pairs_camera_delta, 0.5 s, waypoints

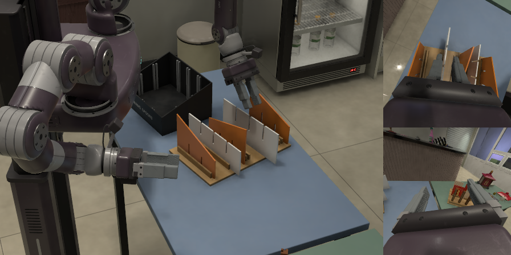R -41 86 1426, 100 8 1, -1 19 -98, 94. L 177 -73 1874, 36 93 8, -80 35 -49, 26. Base. Camera 1187, 0 -82 -58

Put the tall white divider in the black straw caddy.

R: position x=+0 y=+0 z=+0 | L: position x=+1 y=+61 z=+45 rotation rx=+0.3 ry=-0.3 rz=-0.2 | base forward=+0 left=+0 turn_left=+0.0
